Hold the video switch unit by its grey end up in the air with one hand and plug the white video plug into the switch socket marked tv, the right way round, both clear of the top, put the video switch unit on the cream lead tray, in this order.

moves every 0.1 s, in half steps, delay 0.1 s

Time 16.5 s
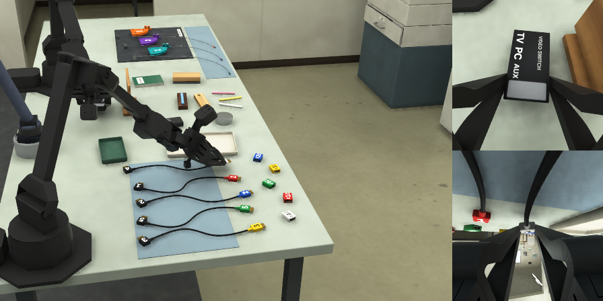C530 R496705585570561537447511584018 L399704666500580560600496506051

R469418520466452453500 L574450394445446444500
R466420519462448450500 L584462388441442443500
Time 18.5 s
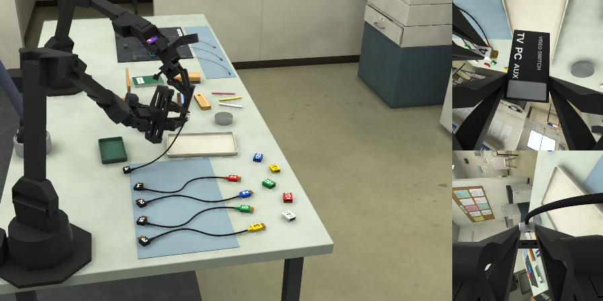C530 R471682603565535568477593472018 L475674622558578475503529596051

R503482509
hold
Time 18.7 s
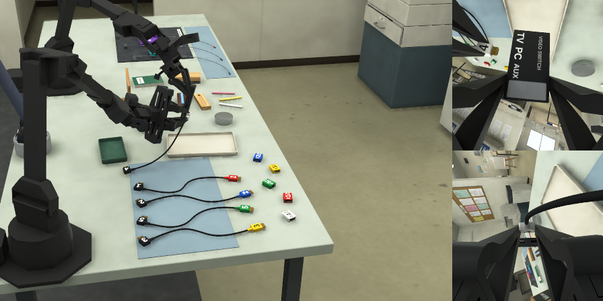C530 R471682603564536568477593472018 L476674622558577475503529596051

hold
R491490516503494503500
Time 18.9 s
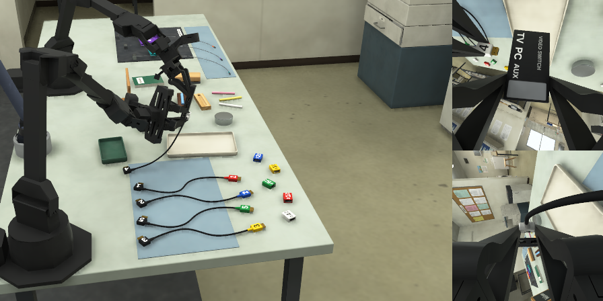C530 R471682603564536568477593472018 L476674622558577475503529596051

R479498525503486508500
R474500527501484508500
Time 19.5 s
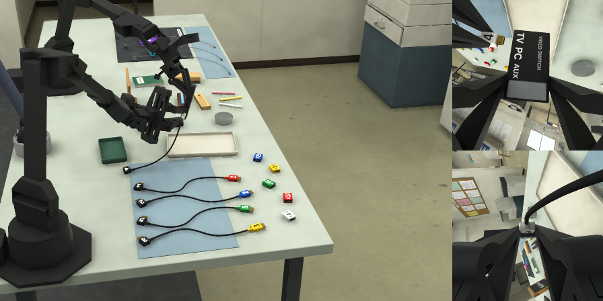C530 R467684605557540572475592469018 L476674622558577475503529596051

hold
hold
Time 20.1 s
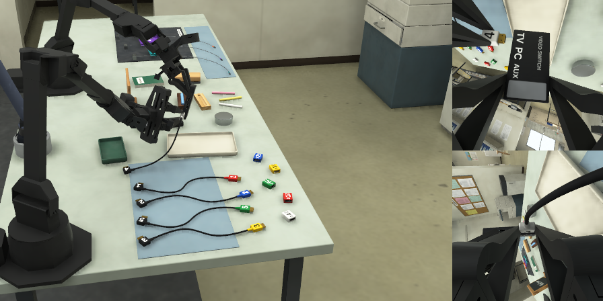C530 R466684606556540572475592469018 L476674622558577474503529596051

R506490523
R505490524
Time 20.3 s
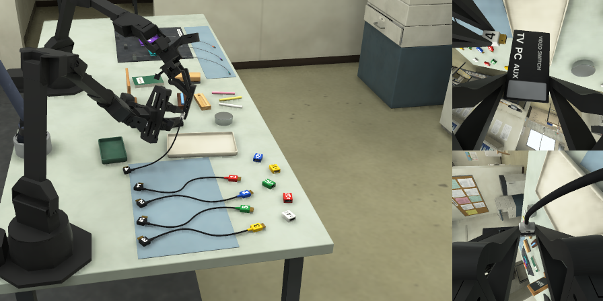C530 R466684606556540572475592469018 L476674622558577474503529596051

R504488522
R503488520503500497500
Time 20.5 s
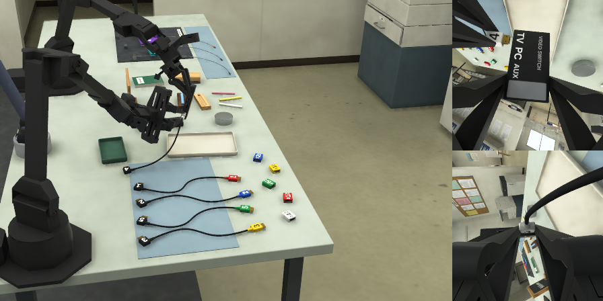C530 R467685607557540572475592469018 L476674622558577474503529596051

hold
hold
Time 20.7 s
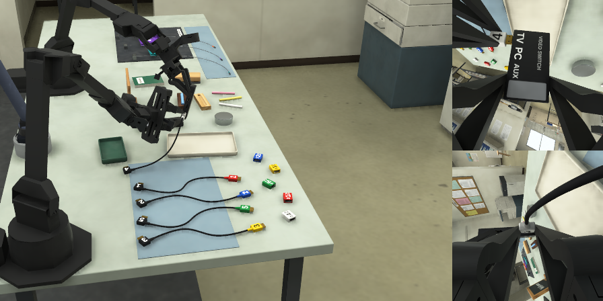C530 R467685608557540572475592469018 L476674622558577474503529596051

hold
hold
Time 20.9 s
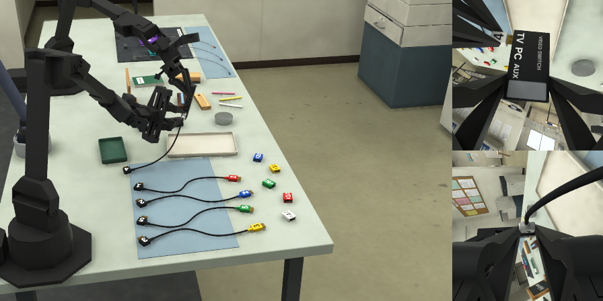C530 R467685609557540572475592469018 L476674623558577475503529596051

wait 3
R498484511 L498478488494500496500
R497482514 L492476484494502496500
L489476483
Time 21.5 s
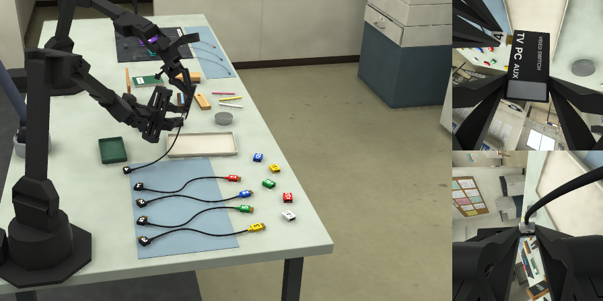C530 R467685609557540572475592469018 L476674623558577475503529596051

L487476481
R497482514506498498500 L486476480492502496500
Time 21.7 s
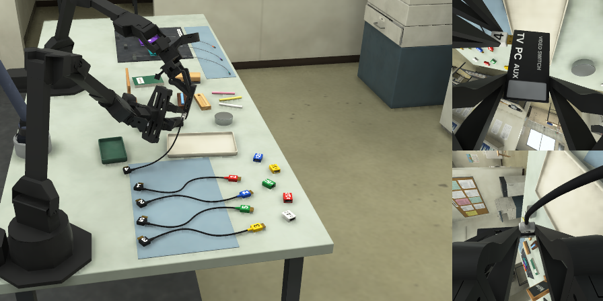C530 R467685609558540571475592469018 L476674622559577475503529596051

R497482514 L483474478
R497482514
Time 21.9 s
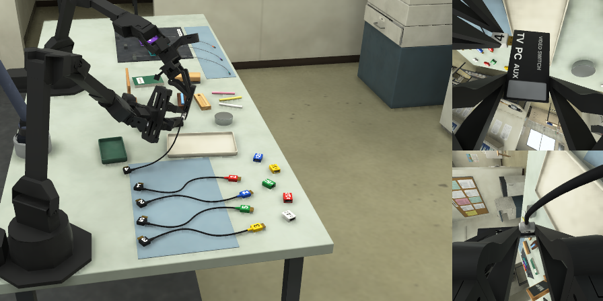C530 R467685609558540571475592469018 L476674622559577475503529596051

hold
hold
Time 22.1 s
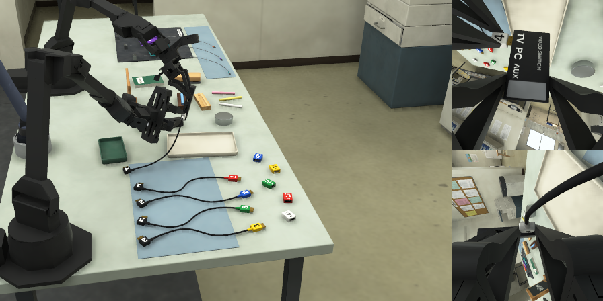C530 R467686609557540571475592469018 L476675622559577475503529596051

R499478513
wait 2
R499484509503498497500
R500490504501500497500 L485468478
R501492502
R500494500 L485468476
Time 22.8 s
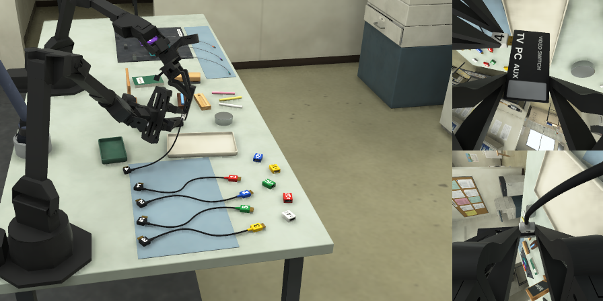C530 R467686609557540571475592468018 L476675622559577475503529596051

hold
hold
hold
R500494500502500499500
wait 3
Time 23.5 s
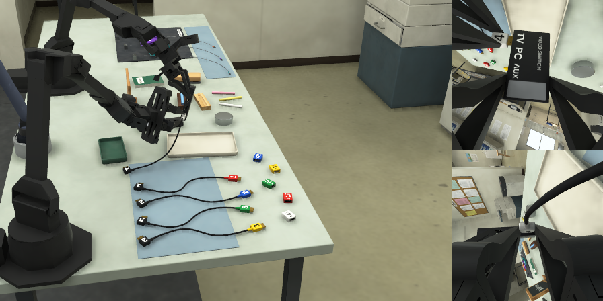C530 R467686609557540571475592468018 L476675622559577475503529596051

R497490503503498497500 L479466467489504498500
R496484508 L472464459484504497500
R493476515507496495500 L466462449482506498500
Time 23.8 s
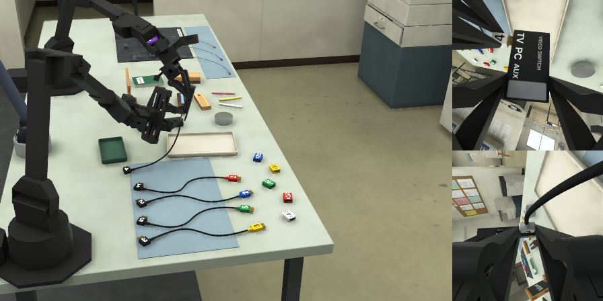C530 R466686609557540571476592468018 L476675622558577475503529596051

R491468522509496497500 L461460440482508498500
R490464525 L453458432480508499500
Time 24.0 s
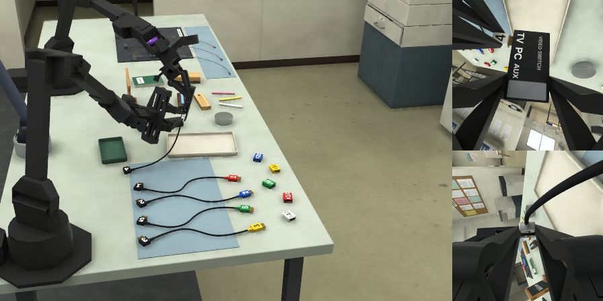C530 R466686609557540571475592468018 L476675622558577474503530595051

R489462528511494494500 L449456425478508499500
R488458530 L445456420
R488456532512494493500 L443454416
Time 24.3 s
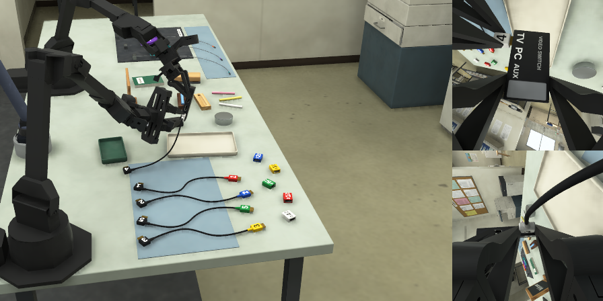C530 R466686609557540572475592468018 L476675622558577474503530595051

R487456533 L443454416477508500500
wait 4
R485456533510492492500 L438456412477508502500
R481456535 L432458408476506505500
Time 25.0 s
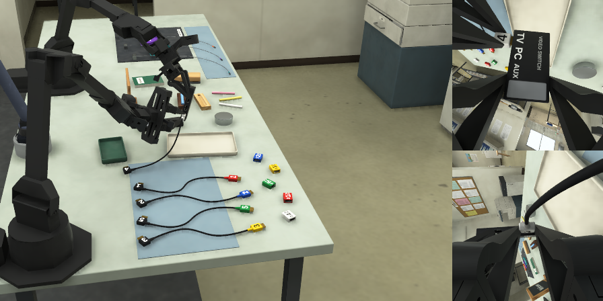C530 R466686609557540572475592469018 L476675622558577474503530595051

R480454537 L428458403474506505500
R480454537 L423460403
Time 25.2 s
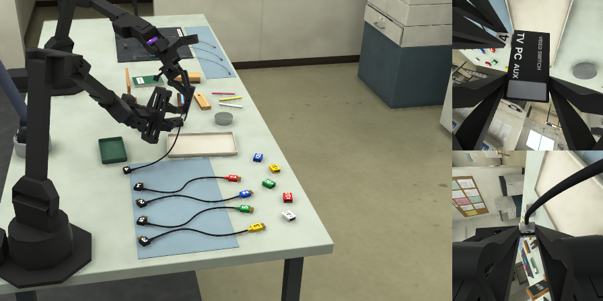C530 R466686609557540572475592469018 L475675621558577473502531595051

L425460402476508505500
R482454537511492494500
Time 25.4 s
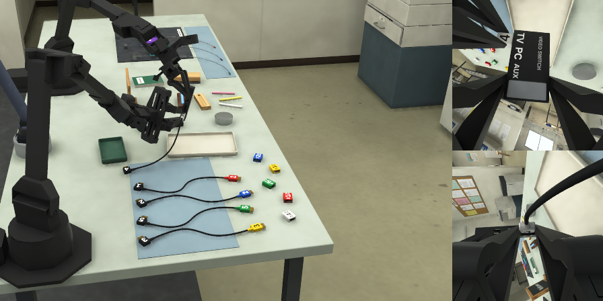C530 R466686610557540572475592469018 L475675621558577474501532595051

L425460400
R481456535
hold
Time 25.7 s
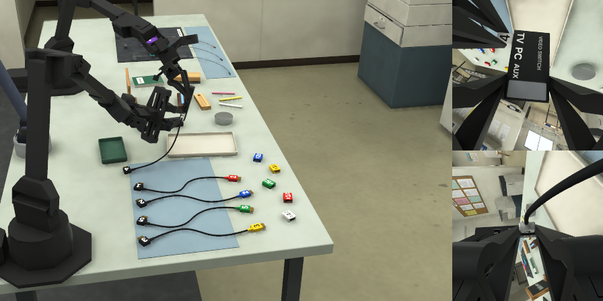C530 R466686610557540572475592468018 L475675622558577474501531595051

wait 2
R481462528509492495500 L429460405477510502500
R479470523507492495500 L433462410479510501500
R483476517505494496500 L443462425483508500500
R487480511 L453462443487508499500
R491486503503496497500 L468464461490506497500
R496492500502498499500 L482468479494506496500
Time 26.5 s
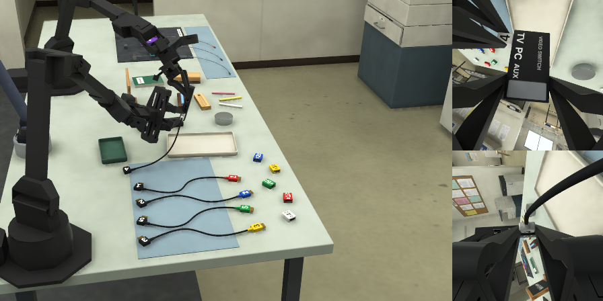C530 R466686610557540572475592468018 L475675622558577474501531595051

R502490495502502499500 L493470492499504496500
R508490493 L501476502500504496500
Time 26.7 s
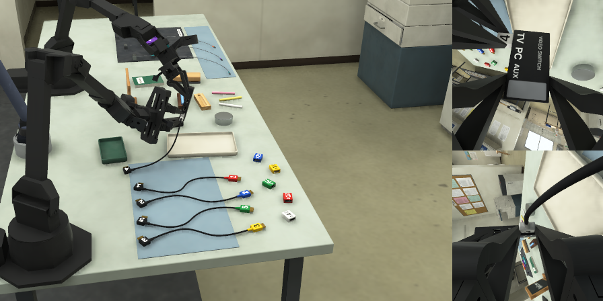C530 R466687610556540572475591468018 L475675621558578474501531595051

R510488492502504499500 L503478508502504495500
R512488491 L506480511
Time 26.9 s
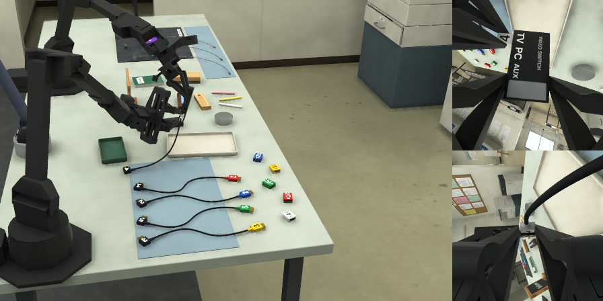C530 R465687610556541572475591468018 L475675621557578474502530595051

L507480512502502495500
L506478511
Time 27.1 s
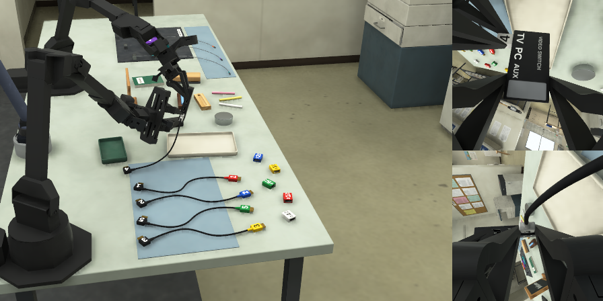C530 R465687609556541572475591468018 L474675621557578474502530595051

R508486497 L501472502499502496500
R504484499504502499500 L497468492496502495500
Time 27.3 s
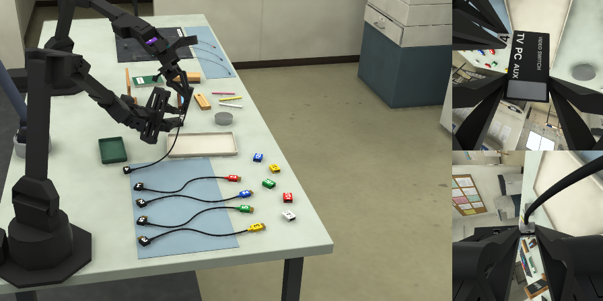C530 R465687609556541572475591467018 L474675621557578474502530595051

L497466491
R504484500 L497466491
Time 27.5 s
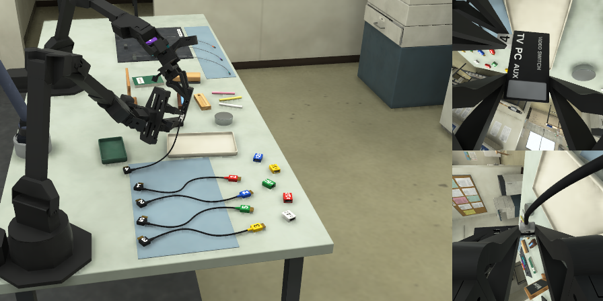C530 R465687609557541572475591467018 L474676621557578474502530595051

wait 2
R504484500504500499520
hold
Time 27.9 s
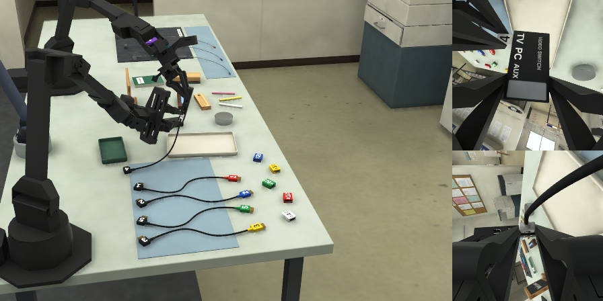C530 R465687609556541572475591467018 L474676621557578474503530595051

hold
hold
